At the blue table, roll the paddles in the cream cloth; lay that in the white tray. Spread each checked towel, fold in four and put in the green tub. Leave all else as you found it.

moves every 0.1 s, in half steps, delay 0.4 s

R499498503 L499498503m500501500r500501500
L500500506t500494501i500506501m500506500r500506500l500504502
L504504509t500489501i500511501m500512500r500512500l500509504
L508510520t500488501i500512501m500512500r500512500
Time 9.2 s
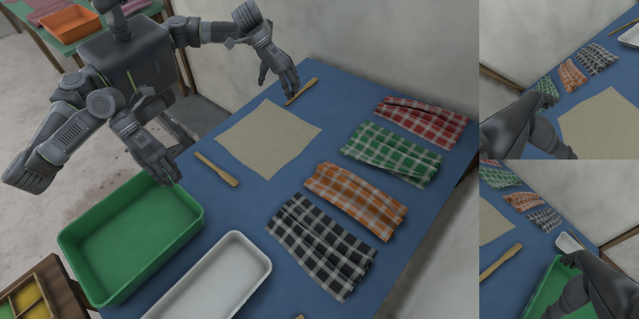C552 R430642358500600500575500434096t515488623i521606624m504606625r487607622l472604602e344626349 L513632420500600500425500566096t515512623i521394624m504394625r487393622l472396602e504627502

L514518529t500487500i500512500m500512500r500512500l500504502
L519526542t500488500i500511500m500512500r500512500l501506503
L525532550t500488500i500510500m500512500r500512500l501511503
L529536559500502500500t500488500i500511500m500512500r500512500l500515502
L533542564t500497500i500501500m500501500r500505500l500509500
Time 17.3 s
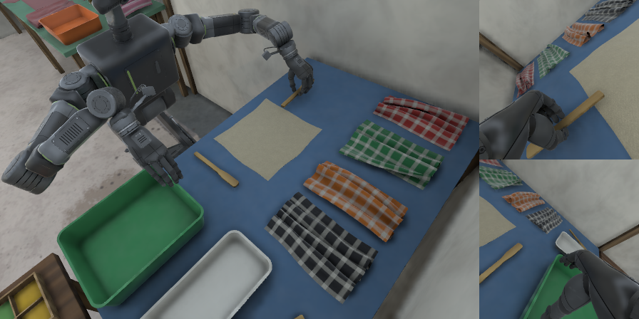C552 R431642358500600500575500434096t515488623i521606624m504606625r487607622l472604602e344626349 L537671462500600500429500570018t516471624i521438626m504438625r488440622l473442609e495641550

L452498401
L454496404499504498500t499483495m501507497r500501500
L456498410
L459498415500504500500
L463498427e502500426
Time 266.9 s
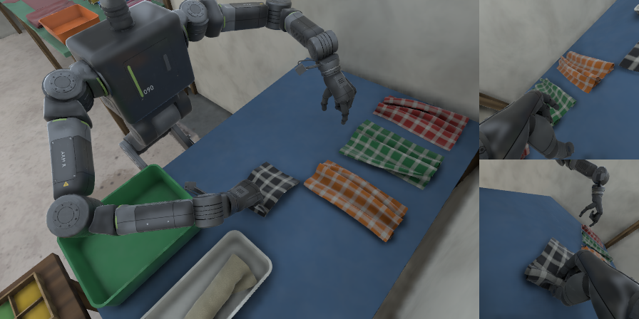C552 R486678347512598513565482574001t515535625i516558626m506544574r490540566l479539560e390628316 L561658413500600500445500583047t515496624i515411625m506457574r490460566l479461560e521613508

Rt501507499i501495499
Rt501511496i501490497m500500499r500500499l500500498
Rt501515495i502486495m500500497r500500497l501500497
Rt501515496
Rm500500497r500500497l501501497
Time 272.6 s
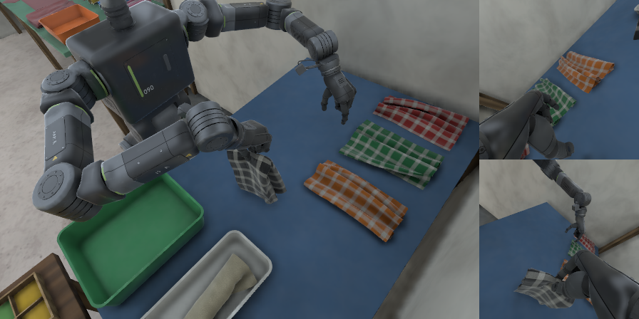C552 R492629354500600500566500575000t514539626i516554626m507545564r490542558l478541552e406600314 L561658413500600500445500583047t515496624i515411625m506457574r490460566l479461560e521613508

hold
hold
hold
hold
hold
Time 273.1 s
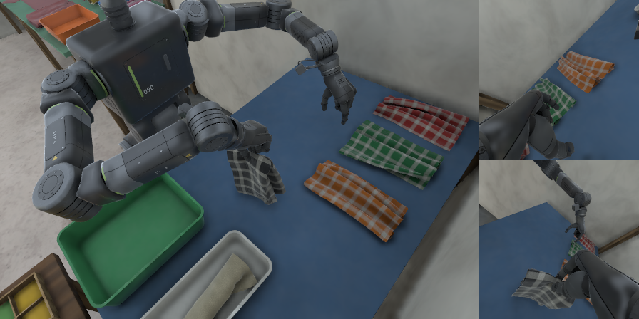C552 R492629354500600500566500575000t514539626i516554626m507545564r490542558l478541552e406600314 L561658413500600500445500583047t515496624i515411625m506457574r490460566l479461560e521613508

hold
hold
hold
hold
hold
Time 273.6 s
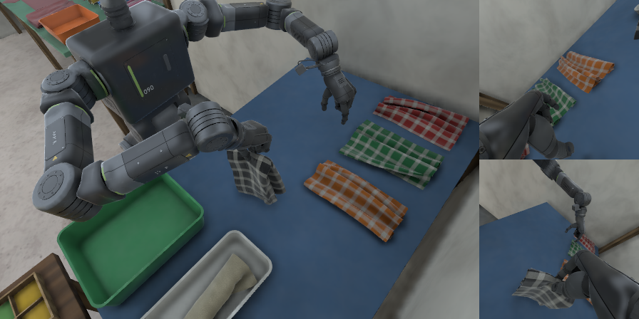C552 R492629354500600500566500575000t514539626i516554626m507545564r490542558l478541552e406600314 L561658413500600500445500583047t515496624i515411625m506457574r490460566l479461560e521613508

hold
hold
hold
hold
hold
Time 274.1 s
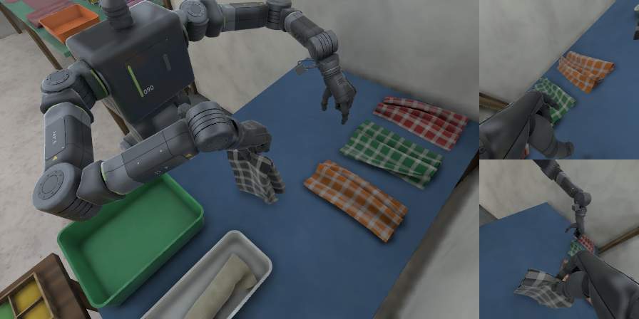C552 R492629354500600500566500575000t514539626i516554626m507545564r490542558l478541552e406600314 L561658413500600500445500583047t515496624i515411625m506457574r490460566l479461560e521613508

hold
hold
hold
hold
hold
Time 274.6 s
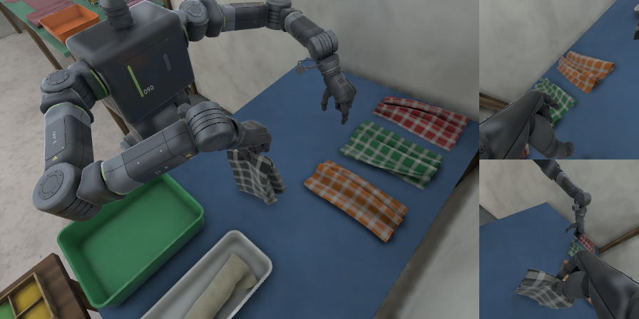C552 R492629354500600500566500575000t514539626i516554626m507545564r490542558l478541552e406600314 L561658413500600500445500583047t515496624i515411625m506457574r490460566l479461560e521613508

hold
R494492492500504500500
R490488480500508500500
R485480463500516500500
R479474450500522500500
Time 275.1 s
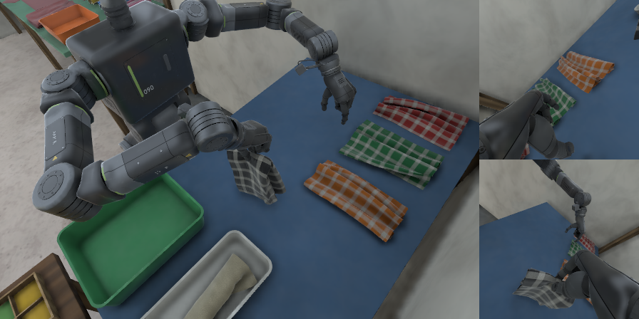C552 R492629354500600500566500575000t514539626i516554626m507545564r490542558l478541552e406600314 L561658413500600500445500583047t515496624i515411625m506457574r490460566l479461560e521613508

R473468435500530500500
R468466429500534500500
R464468424498536501500e444478484
R460470424497536499500e440478486
R457476427500536500500e439484488
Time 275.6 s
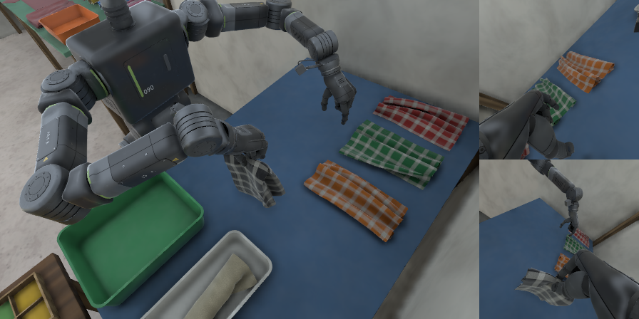C552 R489625345500600500576500565000t514539626i516554626m507545564r490542558l478541552e399598311 L561658413500600500445500583047t515496624i515411625m506457574r490460566l479461560e521613508

R455482432500536500500e438492491
R451490438500534500500e439494493
R448496442500532500500
R447498444500530500500
R446498442500532500500
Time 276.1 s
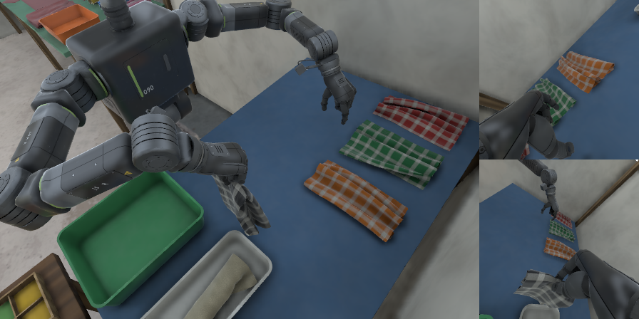C552 R479619327500600500592500539000t514539626i516554626m507545564r490542558l478541552e385594308 L561658413500600500445500583047t515496624i515411625m506457574r490460566l479461560e521613508

R443498441498532501500
R442498439498532501500
R441498440500532500500
R441500440500532500500
R439500441500532500500
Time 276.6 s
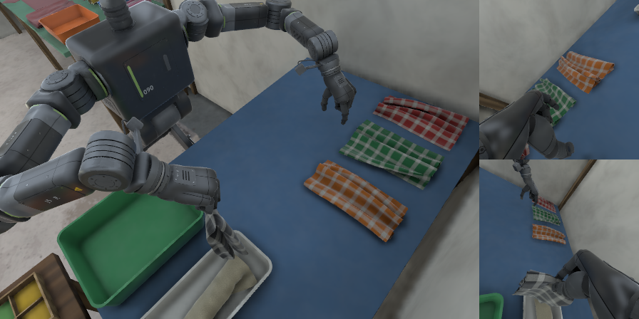C552 R466618312500600500599500512000t514539626i516554626m507545564r490542558l478541552e369594308 L561658413500600500445500583047t515496624i515411625m506457574r490460566l479461560e521613508

R440498445500532500500e444494512
R442498448500534500500
R444498449498534501500
R447500455498532501500
R449500456500532500500
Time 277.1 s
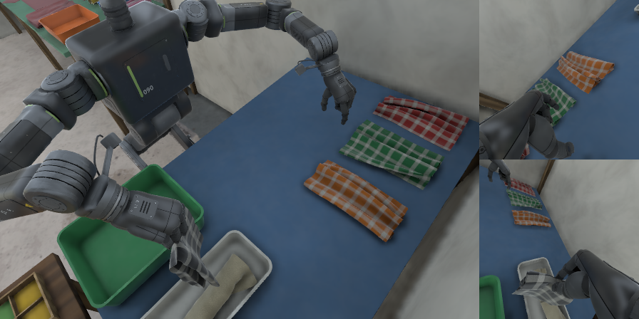C552 R452619298500600500599500485000t513539626i516554626m507545564r490542558l478541552e355594310 L561658413500600500445500583047t515496624i515411625m506457574r490460566l479461560e521613507

R450502462500534500500
R445504466500538500500
R442506474498538501500
R438508480500538500500
R442512491500532500500
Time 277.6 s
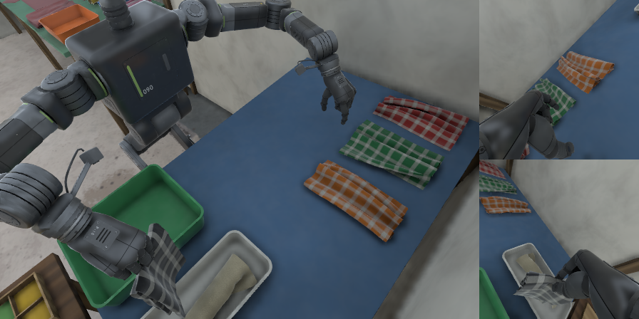C552 R439619287500600500591500458000t513539626i516554626m507545564r490542558l478541552e344594313 L561658413500600500445500583047t515496624i515411625m506457574r490460566l479461560e521613507

R447514502500526500500
R454514515498516501500
R456516525501508502500
R455518532501504502500
R454520536500504500500
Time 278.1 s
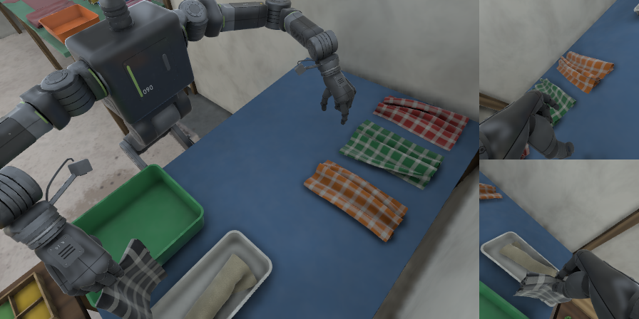C552 R425622283500600500575500434000t513539626i516554626m507545564r490542558l478541552e334594319 L561658413500600500445500583047t515496624i515411625m506457574r490460566l479461560e521613507

R453520537
R454524536
R459528532503500501500
R465534530e464506532
R468538526503500503500e470502532
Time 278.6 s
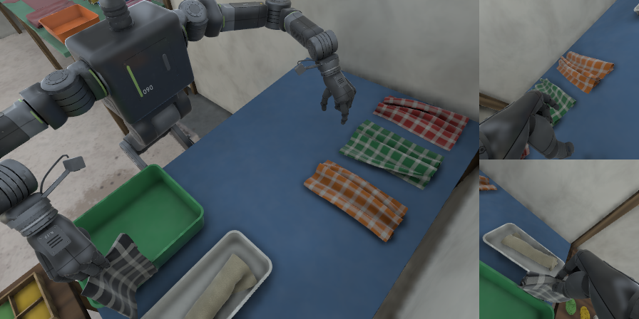C552 R415627290500600499571499430000t513539626i516554626m507545564r490542558l478541552e322594327 L561658413500600500445500583047t515496624i515411625m506457574r490460566l479461560e521613507

R468542526503500503500e472502531
R469544524504500505500
R469546524506500504500
R469548524507500506500
R469550526
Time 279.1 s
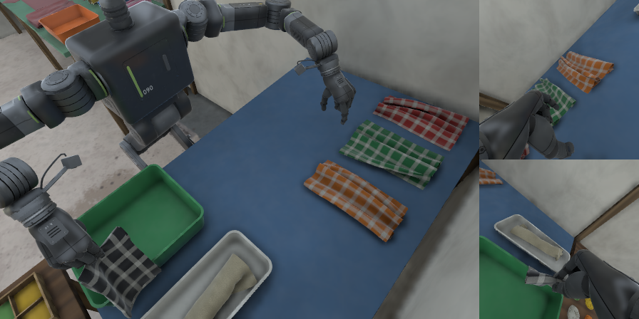C552 R405635297499600501571502430000t513539626i516554626m507545564r490542558l478541552e313594336 L561658413500600500445500583047t515496624i515411625m506457574r490460566l479461560e521613507

R469550526504500505500
R468552526504500505500
R468552526504500505500
R468552526504500505500
R466552527504500505500e483496527
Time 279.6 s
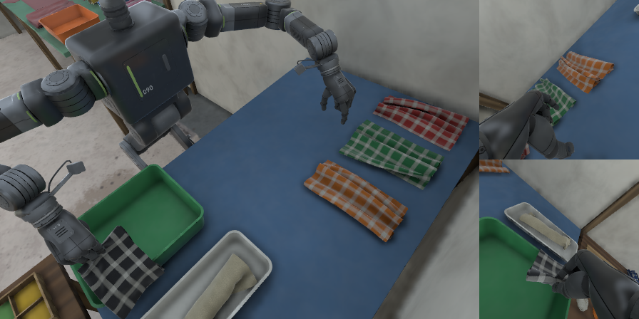C552 R398648304495600505571507430000t513539626i516554626m507545564r490542558l478541552e308593342 L561658413500600500445500583047t515496624i515411625m506457574r490460566l479461560e521613507

R466552527504500505500
R468548526
R469542526
R471536523501500502500
R469534524
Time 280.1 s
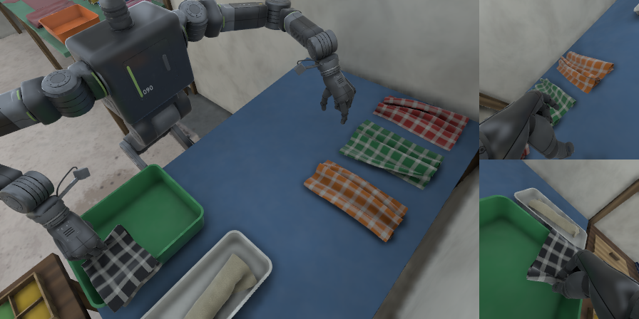C552 R389661310491599509571512431000t513539626i516554626m507545564r490542558l478541552e304591349 L561658413500600500445500583047t515496624i515411625m506457574r490460566l479461560e522614507

R469532526
R469530526
R471526523e487496527
R473524520e488498524
R481518517e491500519
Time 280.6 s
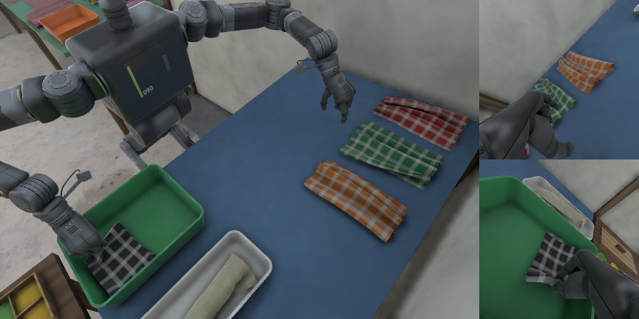C552 R382670317490599509571514431000t513539626i516554626m507545564r490542558l478541552e301588355 L561658413500600500445500583047t515496624i515411625m506457574r490460566l479461560e522614507

R488512512e495500513
R495504504
hold
hold
hold
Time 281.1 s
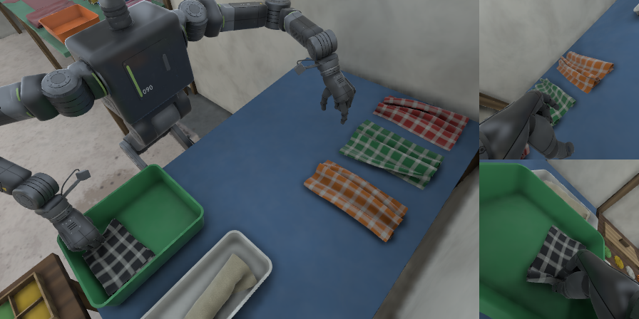C552 R376675321490599509571514431000t513539626i516554626m507545564r490542558l478541552e299588360 L561658413500600500445500583047t515496624i515411625m506457574r490460566l479461560e521613507

hold
R502500499
R504500498
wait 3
Rt503513496i502487496
Rt503506498i501494498m500499502r500500501l501500501
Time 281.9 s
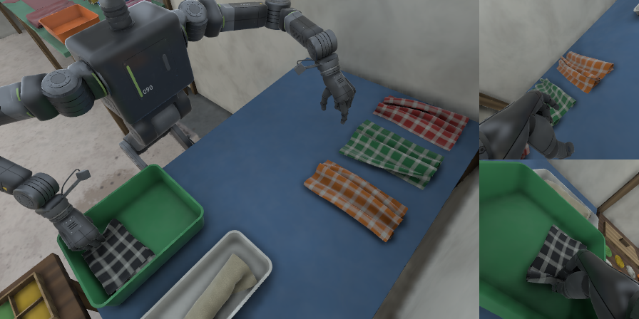C552 R376676321490599509571514431000t513539626i516554626m507545564r490542558l478541552e299588360 L561658413500600500445500583047t515496624i515411625m506457574r490460566l479461560e521613507

Rt503494499i500507500m500499507r500499504l500500503
Rt502486499i499516500m500499509l501497504
R502498499t502485499i499517499m500500507r500497504l500498506
Ri499511499m500500502r500498503
Rt500496499m500500501r500500502
Rr500500502
Rr500501501
